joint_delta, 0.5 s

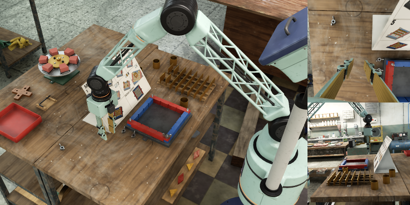R joints -22 42 99 0 40 28, 765 290 112, -2 -1 -100, -11 -99 1, 45. Torso joints 166. Base. Camera -54 1171 1403, 39 -62 -68, -85 -53 0

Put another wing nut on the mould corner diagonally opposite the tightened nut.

R481582306504600554500 B500500500
